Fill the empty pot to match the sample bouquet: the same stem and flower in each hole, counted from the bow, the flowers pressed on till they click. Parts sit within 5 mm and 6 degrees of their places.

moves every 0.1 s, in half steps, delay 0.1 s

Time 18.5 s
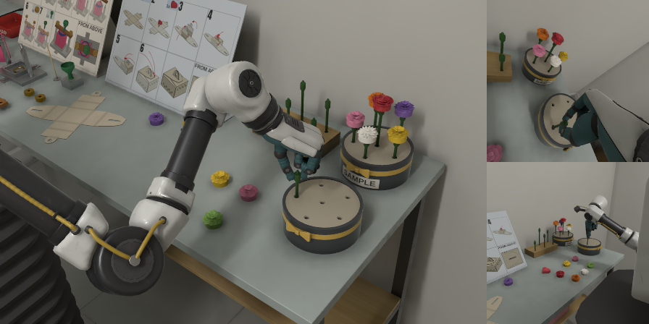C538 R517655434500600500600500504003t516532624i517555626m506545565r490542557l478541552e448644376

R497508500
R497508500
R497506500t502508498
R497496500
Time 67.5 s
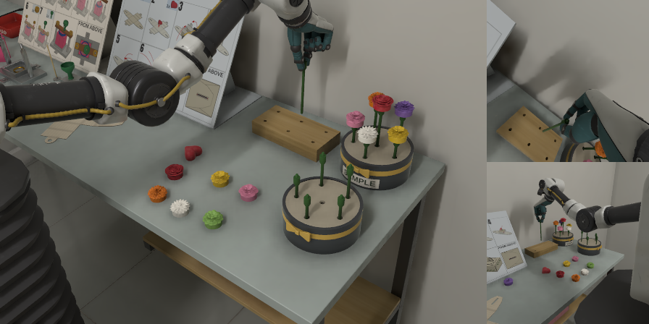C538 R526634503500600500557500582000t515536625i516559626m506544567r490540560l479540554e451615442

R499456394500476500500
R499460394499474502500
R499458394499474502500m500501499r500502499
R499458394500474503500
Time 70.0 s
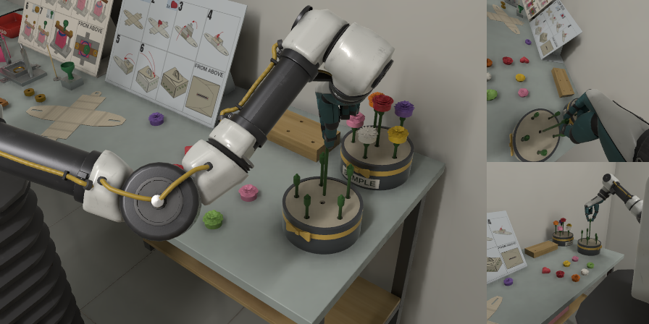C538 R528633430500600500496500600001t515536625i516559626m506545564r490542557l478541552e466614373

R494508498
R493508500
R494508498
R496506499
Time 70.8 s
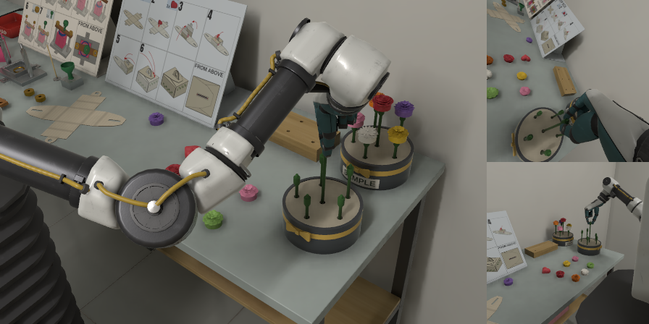C538 R528637430500600500496500600001t515536625i516559626m506545564r490542557l478541552e465615371

R495506497
R494508498
R496508499
R496508499
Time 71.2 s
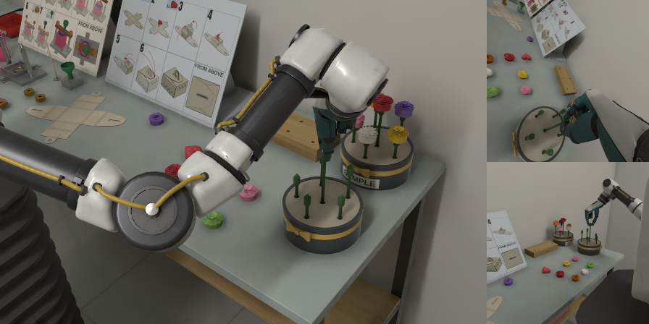C538 R527640430500600500496500600001t515536625i516559626m506545564r490542557l478541552e465615370

R496508499
R496508499
R497508498
R497508498
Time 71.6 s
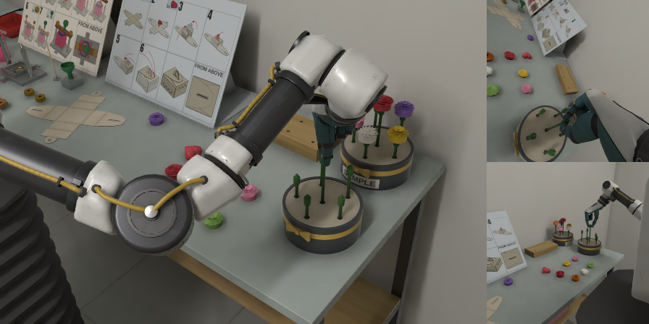C538 R527642430500600500496500600001t515536625i516559626m506545564r490542557l478541552e464616369

R496508499
R496508499
R497508500
R497508500
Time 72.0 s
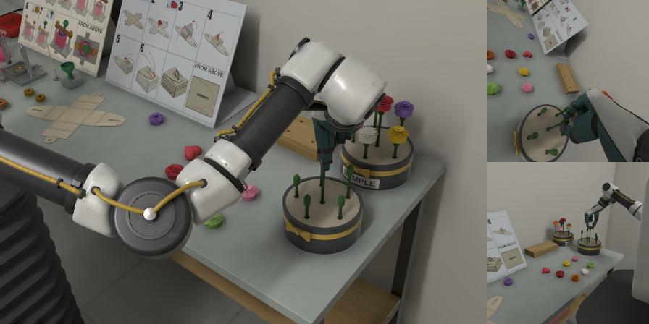C538 R527645429500600500496500600001t515536625i516559626m506545564r490542557l478541552e464617368

R497508500
R496506499
R496496499
hold
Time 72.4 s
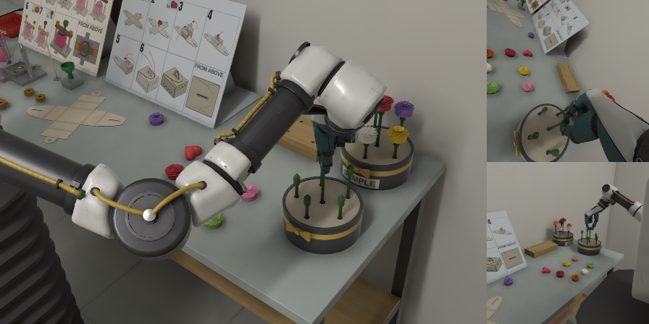C538 R527646430500600500496500600001t515536625i516559626m506545564r490542557l478541552e464617368

hold
hold
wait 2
R497494498t501505498i501495498
R497490498t500501500i500499500
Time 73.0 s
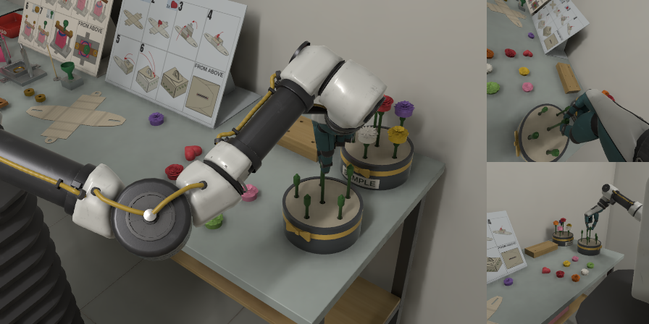C538 R527646430500600500496500600001t515536625i516559626m506545564r490542557l478541552e464617368

R497480500t500499500i500502500
R497470500t500497500i500504500
R497464500t500494500i499506500m500500501r500500501l500500501
R496460499t500482499i499517499m500500502r500499504l500499504
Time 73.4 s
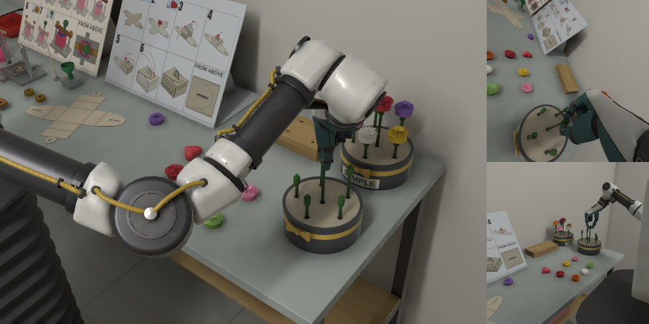C538 R527643430500600500496500600004t515534625i516561626m506545564r490542557l478541552e464616369

R496456499500502500500t500478500i499520500m500497505l500499503
R496452499500506500500t500484500m500499504
R498456503500512500500m500500506r500500502l500500502
R500464510500516500500m500501505
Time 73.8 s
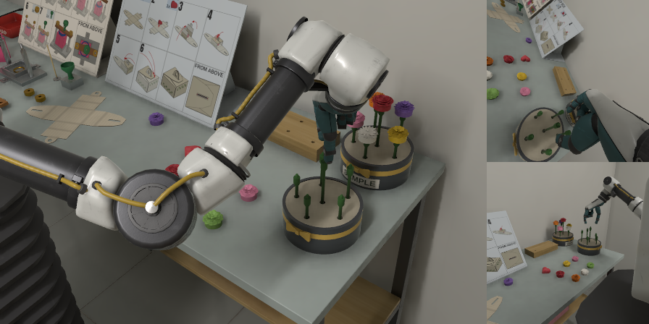C538 R527635430500600500497500600033t515514625i515581626m506543568r490541561l478540555e465614369

R501482516500518500500m500500504r500500502
R502496518500516500500m500500502r500500502l501500502
R499508512500510500500
R497512505r500500502
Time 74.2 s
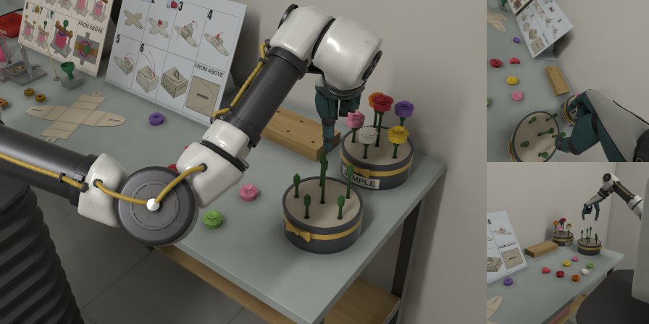C538 R528631432500600500509500600037t515511625i515583626m506544574r490541563l478540557e466614371

R496508499501502498500l500499501
Rr500499501
Rr500499501
hold
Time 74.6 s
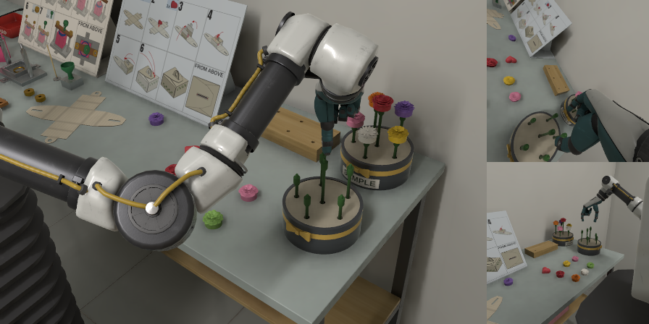C538 R528634433500600501511499599037t515511625i515583626m506544574r490541565l479539559e465615369

R497496500
B496500503
B486500512
B471500525
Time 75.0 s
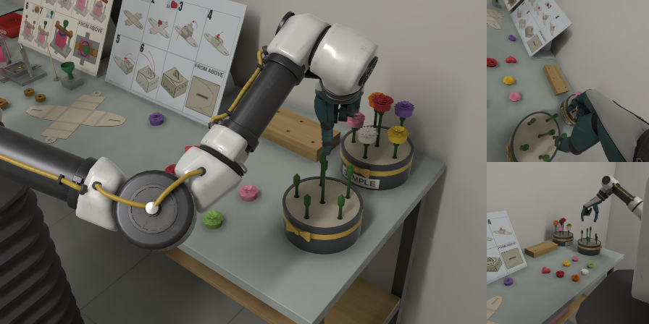C538 R528634433500600500511500599037t515511625i515583626m506544574r490540566l478539559e465615369

B457499537
B446499545
B440499550
B441499550
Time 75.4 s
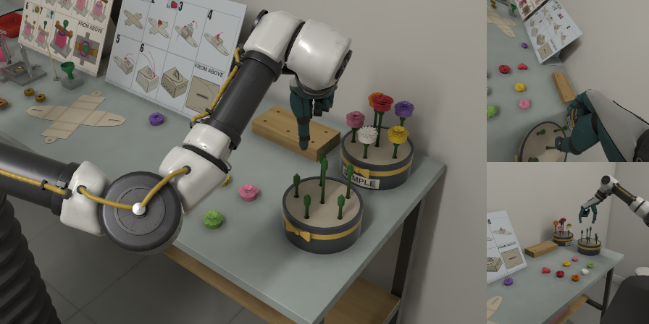C538 R516633437500600500501500600037t515511625i515583626m506544574r490540566l478539559e459614366

B446498546
B454498539
B467499529
B482500517
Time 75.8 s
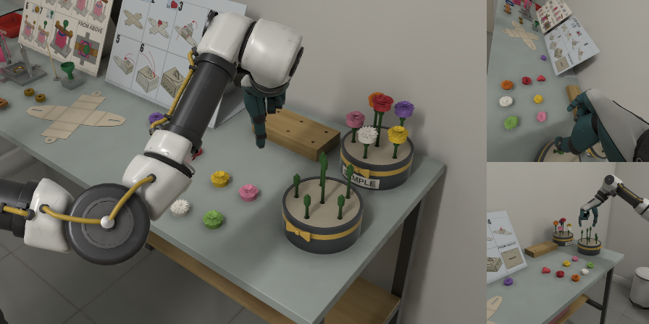C538 R497633439500600501487499599037t515511625i515583626m506544574r490540566l478539559e451615364

hold
hold
hold
hold
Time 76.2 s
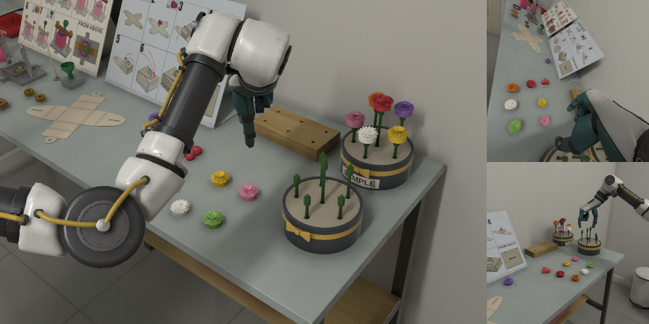C538 R494634441500600501484499599037t515511625i515583626m506544574r490540566l478539559e450615364

hold
R495494494500500500500
R497496498
hold
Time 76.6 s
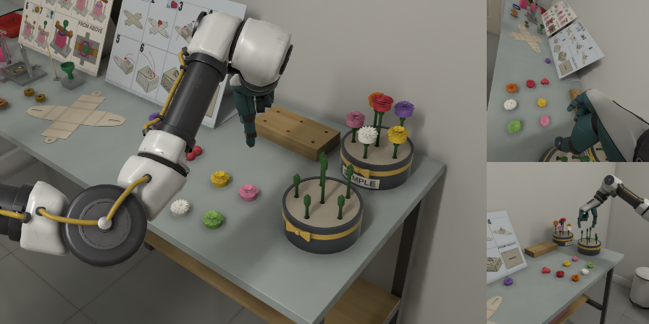C538 R494633441500600500484500599037t515511625i515583626m506544574r490540566l478539559e450614363

hold
hold
R497478500500502500500
R497470505500508500500
